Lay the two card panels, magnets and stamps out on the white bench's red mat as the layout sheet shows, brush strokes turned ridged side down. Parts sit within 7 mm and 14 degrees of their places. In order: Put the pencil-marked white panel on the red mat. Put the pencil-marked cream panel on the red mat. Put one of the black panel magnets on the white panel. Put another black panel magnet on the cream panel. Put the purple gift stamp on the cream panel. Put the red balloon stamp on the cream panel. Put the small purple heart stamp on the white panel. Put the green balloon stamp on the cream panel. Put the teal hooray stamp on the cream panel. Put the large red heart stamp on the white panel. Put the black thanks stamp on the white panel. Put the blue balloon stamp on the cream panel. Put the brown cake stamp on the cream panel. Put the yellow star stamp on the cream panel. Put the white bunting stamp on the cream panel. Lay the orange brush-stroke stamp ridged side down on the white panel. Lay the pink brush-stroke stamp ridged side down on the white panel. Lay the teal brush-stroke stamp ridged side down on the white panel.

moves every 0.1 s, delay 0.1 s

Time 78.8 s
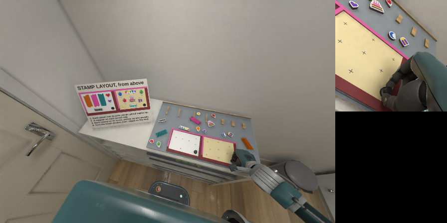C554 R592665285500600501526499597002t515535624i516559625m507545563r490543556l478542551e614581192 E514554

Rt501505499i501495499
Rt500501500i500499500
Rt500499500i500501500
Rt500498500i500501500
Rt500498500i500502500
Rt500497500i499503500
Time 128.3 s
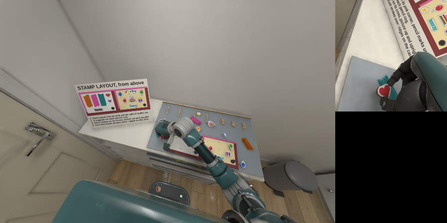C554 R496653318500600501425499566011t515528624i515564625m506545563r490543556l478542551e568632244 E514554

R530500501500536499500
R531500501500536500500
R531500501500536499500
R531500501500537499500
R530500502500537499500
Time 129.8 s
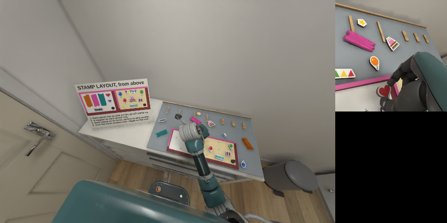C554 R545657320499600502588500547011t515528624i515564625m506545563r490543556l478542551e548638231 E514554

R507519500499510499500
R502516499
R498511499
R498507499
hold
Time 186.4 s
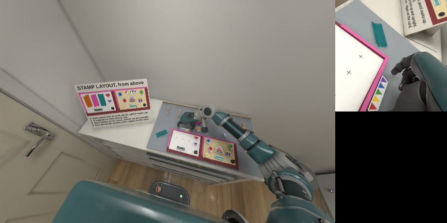C554 R530662336501600501403501525053t515500625i515593626m506544575r490540566l479539559e596605263 E514554

R498495498500499500500t500496500i500505500
R498492496
R498497495e504496499
R498505495
R498506497
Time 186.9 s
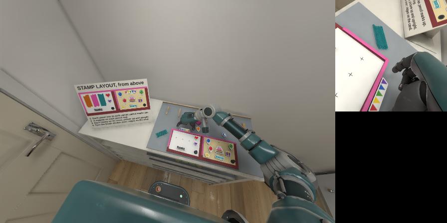C554 R529661335501600501403501525059t515496625i515598626m506544575r490540566l479539559e597604262 E514554

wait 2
R498499499
R498500499
R499506499
R499513499
R499514499
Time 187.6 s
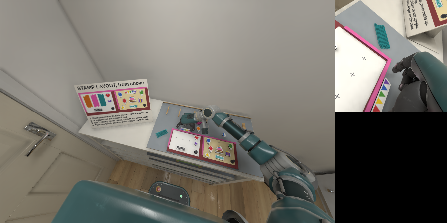C554 R529664335501600501403501524060t515496625i515598626m506544575r490540566l479539559e596605262 E514554

R499511499
R499508500
R499506500
hold
hold
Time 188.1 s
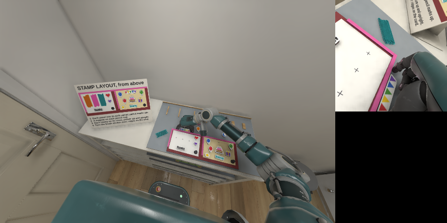C554 R529668335500600501403500524060t515496624i515598626m506544575r490540566l479539559e595607262 E514554

Rt500504501i500497501m500500499
Rt500508501i500493501m500500497r500501498l500500498
Rt500510501i500491501r500500497
Rm500500497l501500497
Rm500500497r500500497
Rt500507501i501494501m500500497r500500497l501500498
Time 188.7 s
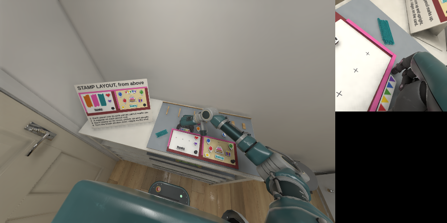C554 R529668335500600501403500524053t515500625i515593626m506544571r490540563l479539557e595607262 E514554

R500502498m500500497r500500497l500500498
hold
R499501498500499500500i500495500m500500497r500500497l500500498
R499499498
R499496499t500504500m500500497l500501498
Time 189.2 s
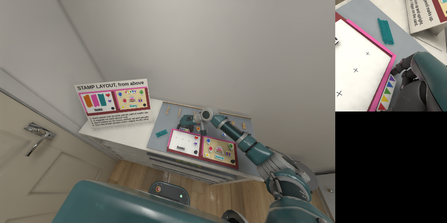C554 R529668335500600501403500524048t515503626i515589627m506544566r491540559l479539554e595606262 E514554

R499488499t500504500i500498500m500500497r499501498
R499481499i500497500m500501498l500501499
R500486499i500496500l500501499
R499494499t500503500m500501499r500502499
Rt500504500l500501499
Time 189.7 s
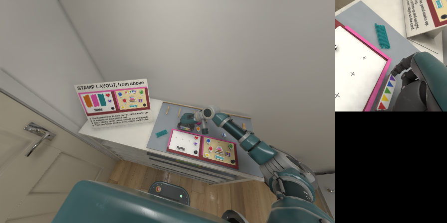C554 R529662335500600501403500524046t515505626i515588626m506545563r490541557l478541552e597605262 E514554

hold
Rr500501499
Ri500496500
R501495498500504500500
R504487497500510500500t500504500
R510483495500518500500t500505499i501495500
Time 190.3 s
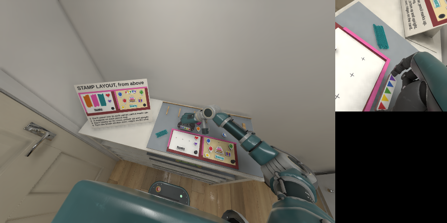C554 R530660334500600501405500530045t515506625i515587626m506545562r490543555l478542551e598604260 E514554

R515485493500527500500
R518490491500533500500t500506500
R519493491500536500500t500508500i500493500
R519496491500536500500
R519498491500537500500
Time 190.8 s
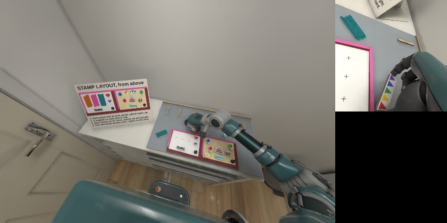C554 R540655331500600501436499577045t515506625i515587626m506545562r490543555l478542551e606603246 E514554

R519499491500537500500
R519499491500537499500
R520499491500537499500
R520499491500537500500
R520500491500537500500
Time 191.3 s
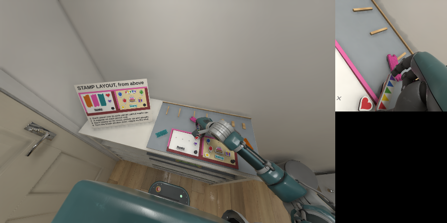C554 R550654326499600502498498600044t515507625i515587626m506545562r490543555l478542551e604610235 E514554

R519501491499537499500
R519501490499537499500
R519501490499537499500
R520501490499537499500
R519501491499537500500e482515505
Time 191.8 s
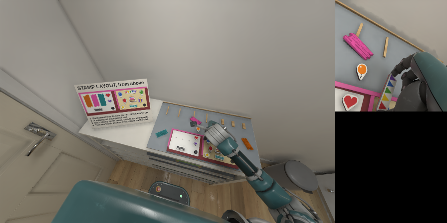C554 R561654322500600502560499580044t515507625i515587626m506545562r490543555l478542551e595619232 E514554

R519501490499537500500e482514507
R519502490499537499500e480513509
R519502490499537499500e478513509
R518503491499537500500e474514510
R516503493499534500500e449527504
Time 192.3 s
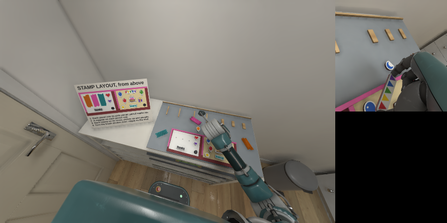C554 R574655317500600503598500519044t515507625i515587626m506545562r490543555l478542551e584626236 E514554

R513505493499529500500e429532500
R510507491498525500500e429526502
R509511492498521500500e449514505
R509516494499518500500
R506519496499513499500
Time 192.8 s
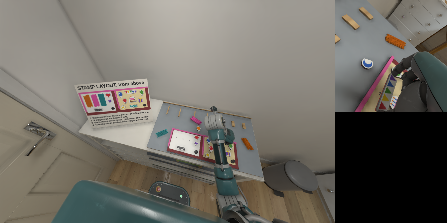C554 R580659314500600502598501482044t515507625i515587626m506545562r490543555l478542551e557636237 E514554

R502517498500507499500
R499513499500502500500
R498508499
R498504500
R498502500
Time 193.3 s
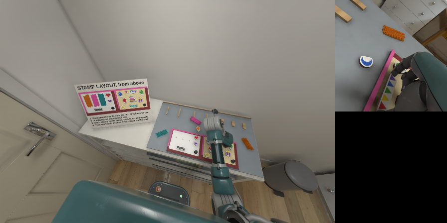C554 R580665314500600501597500476044t515507625i515587626m506545562r490543555l478542551e555637237 E514554

Rt502507500
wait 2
Rt500504500i501496500
Rt499500500i500499500
R499498499t499499500i500501500
R499496499t499499500i500501500
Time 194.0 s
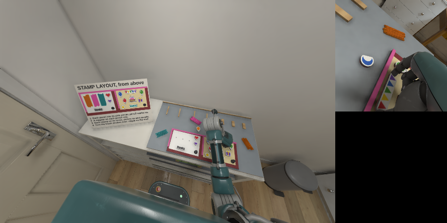C554 R580665314500600501597500476046t516506625i515588626m506545562r490543555l478542551e555637237 E514554

R499489499
R499480500e495499506
R499480500e489500507
Re491501504
R499497499
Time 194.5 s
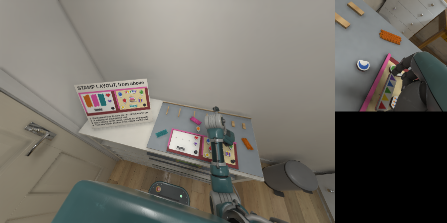C554 R580658314500600501597501476047t515505625i515589626m506545562r490543555l478542551e552637239 E514554

hold
hold
hold
hold
Rt500498500i500503500m500500501
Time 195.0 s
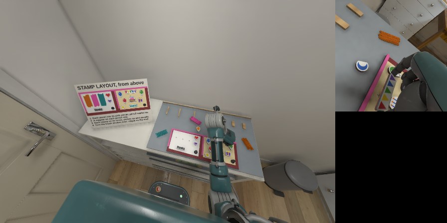C554 R580658314500600501597500476047t515505625i515589626m506545562r490543555l478542551e552637239 E514554

Rt500493500i500508500m500499503r500499502l500500501
Rt500487500i500513499m500498507r500500503
Rt500486498i501512498m500498508r500498507l501498505
Rt500490498i501507498m500499508r500499505l501498507
Rm500501505l500499504
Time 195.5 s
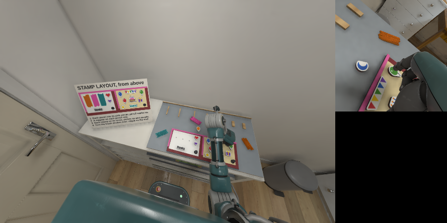C554 R580658314500600501597500476067t515490623i515602625m506543572r490541562l479540556e552637239 E514554

Rm500501503r500500502l500500502
Rr500500502l500500502
Rl501499503
R500500499500498500500t500504501i499497500r500499503
R502500499500491500500t500509501i499492500
R506499499500483499500t500513501i500491500
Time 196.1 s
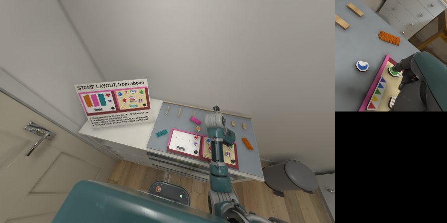C554 R581658314500600501598501478065t515490624i515597626m506544574r490540565l479539560e553637238 E514554

R510499499500474499500t500512499i500494498
R513499499500467500500t500511494i500492490
R515499499500463500500t500512487i500489483e539492465
R516499499501462500500t501511484i501490484e543487463
R516499499501461500500t500505491i501497493e544483464
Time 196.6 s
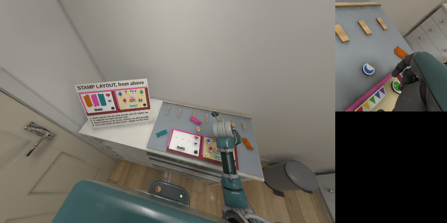C554 R588659314500600501593499538033t516513612i515579610m506544574r490540566l479539560e569634222 E514554

R515499499501460500500t500503495i500500499e545478466
R515499499500460500500t500503499i500499500m500500499r500500499l500500499e547473469
R515499499500461500500t500502498i500498499m500500499r499500500e547467473
R516499499501461501500t500502500r500500499
R516499499501461501500t500504500i500496499m500500497r500500498l500500498
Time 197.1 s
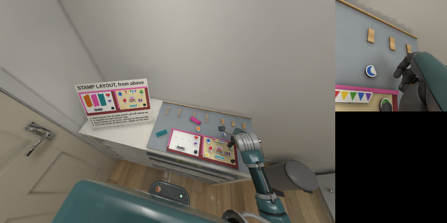C554 R595659313501600500552500586029t516517607i516577608m506544574r490540566l479539559e592619208 E514554

R516498499501461501500t500500499i500500499m500500501r500500501l500500501
R515499499500461500500r500500501l500500501
R516498499501461500500
R516498499501461501500i500501500e525467511
R517498499500461501500e513484517
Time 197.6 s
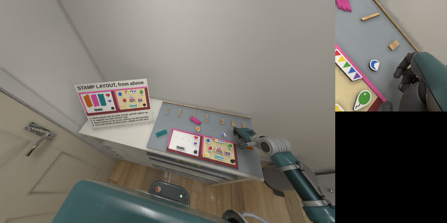C554 R604660312501600500476500597028t516517607i516577607m506544574r490540566l479539560e612597208 E514554

R516499500500461501500
R516499500501461500500
R514500499501461500500
R514500498500460500500
R515500499500460500500
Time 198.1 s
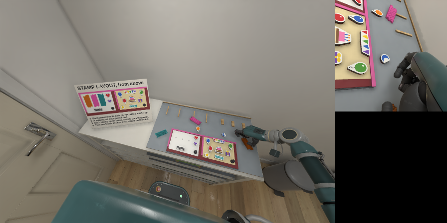C554 R612660312500600500423500564028t516517607i516577607m506544574r490540566l479539560e612599223 E514554

R515501499500460500500
R514503498500461499500
R514506498500462499500
R513509498499466499500
R510514499499473499500
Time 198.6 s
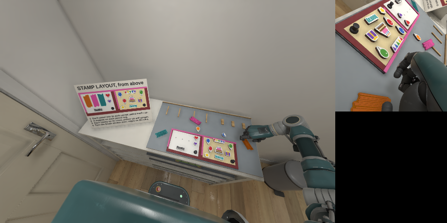C554 R621662312499600501400499494028t516517607i516577607m506544574r490540566l479539560e609598246 E514554

R507516499499481498500
R503510498499490498500
R500503498500496499500
hold
hold
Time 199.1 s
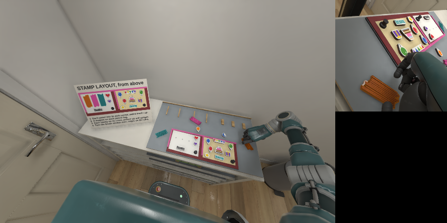C554 R623667312500600501403500476028t516517607i516577607m506544574r490540566l479539560e607597253 E514554

R498506499500501499500
R498512499
R499513499500501500500
R499509500
R498506499
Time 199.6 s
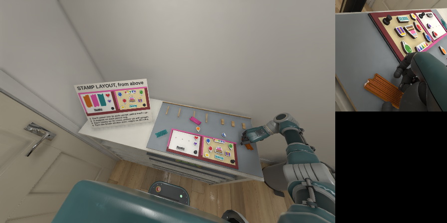C554 R623671312500600501403500477028t516517607i516577607m506544574r490540566l479539560e605598256 E514554

R498503499
R498501498
hold
hold
R499501499
